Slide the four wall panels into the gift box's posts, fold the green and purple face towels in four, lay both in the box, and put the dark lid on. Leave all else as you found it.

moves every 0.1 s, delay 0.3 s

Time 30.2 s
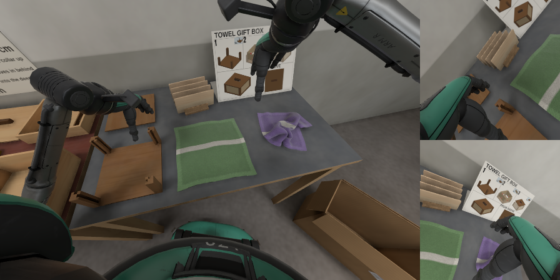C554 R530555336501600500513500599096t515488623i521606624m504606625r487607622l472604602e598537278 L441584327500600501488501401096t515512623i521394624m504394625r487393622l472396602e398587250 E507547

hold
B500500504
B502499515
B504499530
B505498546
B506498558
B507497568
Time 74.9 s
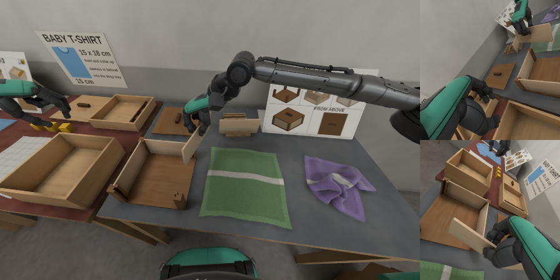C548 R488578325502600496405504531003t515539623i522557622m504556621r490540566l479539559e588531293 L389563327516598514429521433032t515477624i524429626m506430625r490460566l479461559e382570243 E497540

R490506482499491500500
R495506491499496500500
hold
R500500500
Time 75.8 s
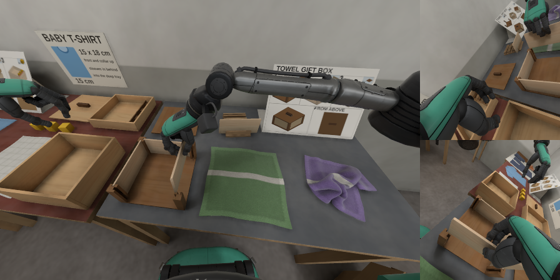C548 R479580311503600495400503506003t515539623i522557622m504556621r490540566l479539559e583532295 L389563327516598514429521433032t515477624i524429626m506430625r490460566l479461559e382570243 E497540

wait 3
R501502500500500498500
R501504500500501497500
R501505501500501496500
R501505501500501496500
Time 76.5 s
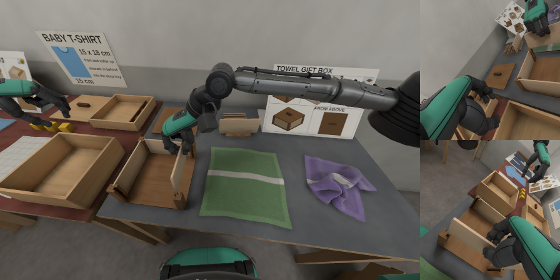C548 R479580311503600495400503506003t515539623i522557622m504556621r490540566l479539559e583533295 L389563327516598514429521433032t515477624i524429626m506430625r490460566l479461559e382570243 E497540

R501503500
hold
hold
hold
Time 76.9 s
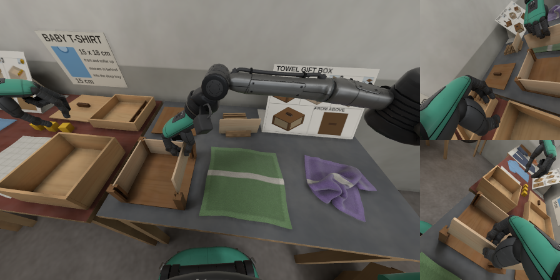C548 R480583312508599495401509508003t515539623i522557622m504556621r490540566l479539559e581532296 L389563327516598514429521433032t515477624i524429626m506430625r490460566l479461559e382570243 E497540

hold
R500500500499500500500
R500501500498500500500
R500504500
R500507500
R500508500
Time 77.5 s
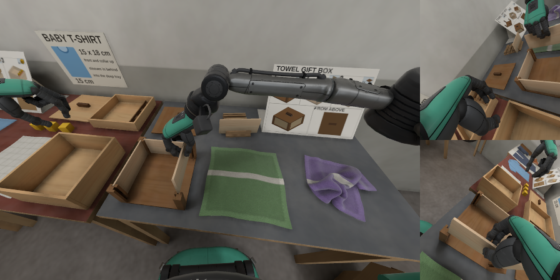C548 R480583312508599494401509508003t515539623i522557622m504556621r490540566l479539559e581532296 L389563327516598514429521433032t515477624i524429626m506430625r490460566l479461559e382570243 E497540

R500507500
R500505500
hold
hold
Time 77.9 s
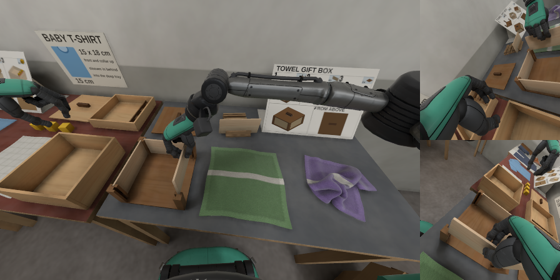C548 R480585312509599493401509508003t515539623i522557622m504556621r490540566l479539559e581534296 L389563327516598514429521433032t515477624i524429626m506430625r490460566l479461559e382570243 E497540

R500499499
R500501499
R500510500
R500521500
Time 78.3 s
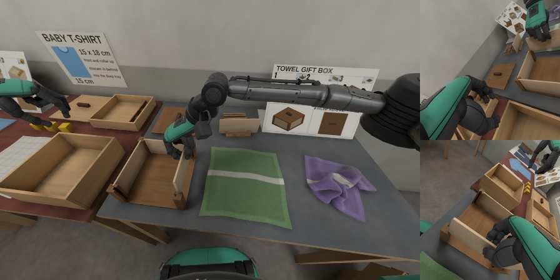C548 R480587312509599493401509508003t515539623i522557622m504556621r490540566l479539559e581534296 L389563327516598514429521433032t515477624i524429626m506430625r490460566l479461559e382570243 E497540

R500531499e498510500
R500537500
R500534500
R500526499
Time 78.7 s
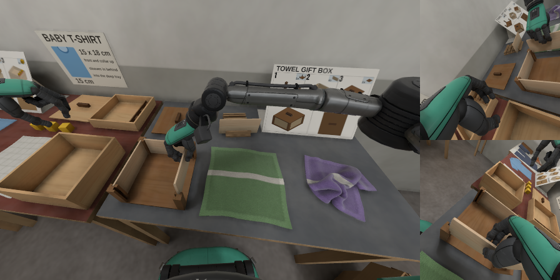C548 R480592312509599493401509508003t515539623i522557622m504556621r490540566l479539559e581537296 L389563327516598514429521433032t515477624i524429626m506430625r490460566l479461559e382570243 E497540

R500514500501500500500
hold
hold
hold
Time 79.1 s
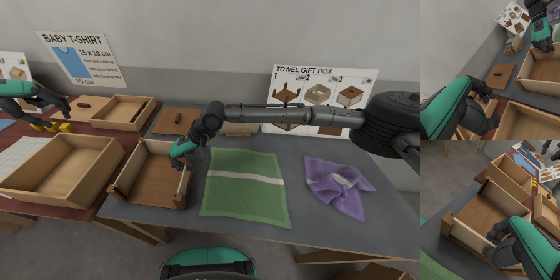C548 R480604312509599493401509507003t515539623i522557622m504556621r490540566l479539559e580542296 L389563328516598514429521433032t515477624i524429626m506430625r490460566l479461559e382570243 E497540

Rt500507498i500496499m500497499
Rt500502500i500499500m500499500
R501499500t500499500i500501500m500501500
R501497500t500499500i500502500
R501489500t500499499i500502500m500502500
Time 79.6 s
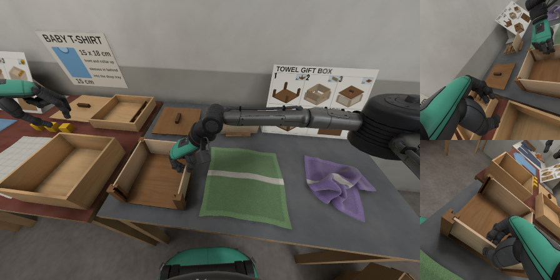C548 R480605312509599493401509507003t516538624i522557622m504556621r490540566l479539559e580542296 L389563328516598514429521433032t515477624i524429626m506430625r490460566l479461559e382570243 E497540

R501479501500501500500
R505469505500504500500
R510466510500508500500i500499500e510481497
R517474518501513500500t500498500i500499500m500501500
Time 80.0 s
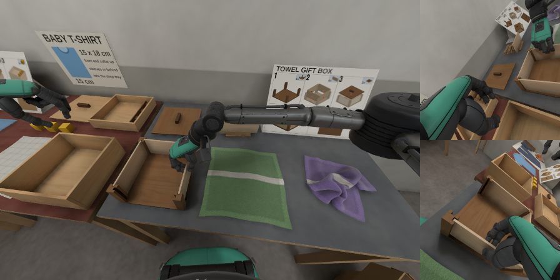C548 R480601312509599494401509508007t515537623i522559623m504558621r490540566l479539559e581540296 L389563327516598514429521433032t515477624i524429626m506430625r490460566l479461559e382570243 E497540

R522488524501517500500t500495501i501501501m501503502
R525498527501518500500t500494501i501503502m502503503
R525500528502519500500i501504502m502504503
R525500527502519500500i501504502
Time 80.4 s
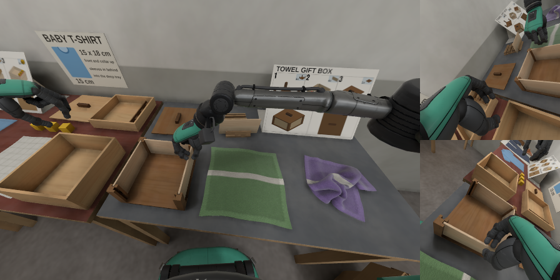C548 R486591318507599493403509524009t515535623i522558623m504559622r490540566l479539559e586535294 L389563328516598514429521433032t515477624i524429626m506430625r490460566l479461559e382570244 E497540

R524499527502519500500m501502501
R525499527502519500500
R525499528502519500500
R525500527502519500500e509496494
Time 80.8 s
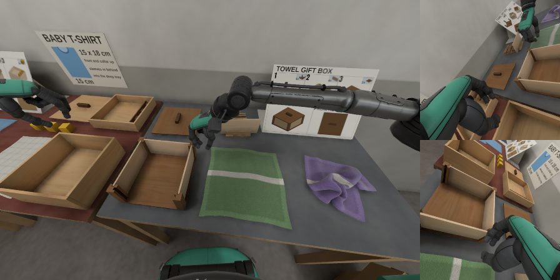C548 R496591329505600494413508549018t515530624i523563625m506563625r490540566l479539559e593534290 L389563327516598514429521433032t515477624i524429626m506430625r490460566l479461559e382570243 E497540

R525500527502520500500e507495495
R525499527502520500500
R525499527502519500500
R524500527502519500500
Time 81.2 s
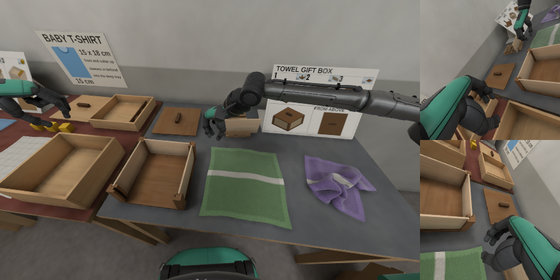C548 R506591340503600495430506571018t515530624i523563626m506563625r490540566l479539559e597533287 L389563327516598514429521433032t515477624i524429626m506430625r490460566l479461559e382570243 E497540

R525500528502519500500
R525499527501519500500
R525499527501519500500
R524499527502519500500
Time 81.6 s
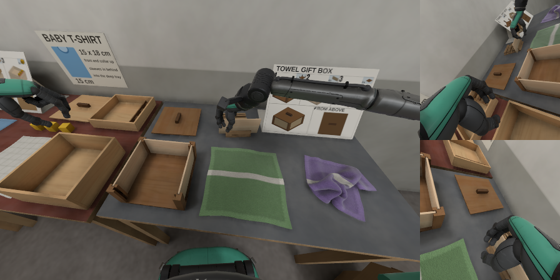C548 R516591352502600497452504587018t515530624i523563626m506563625r490540566l479539559e598533286 L389563327516598514429521433032t515477624i524429626m506430625r490460566l479461559e382570243 E497540

R524500527502519500500
R523500526502518500500e496497503
R522500524502517500500
R517503518502513500500
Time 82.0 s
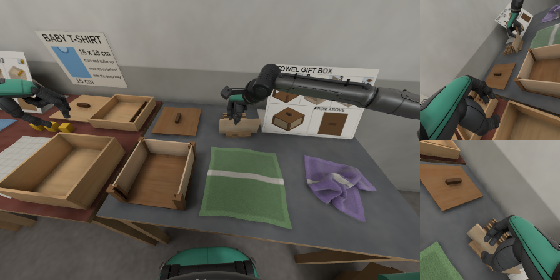C548 R525591361501600498473502596018t515530624i523563626m506563625r490540566l479539559e598533286 L389563327516598514429521433032t515477624i524429626m506430625r490460566l479461559e382570243 E497540

R511508511501509500500
R505508505
hold
hold
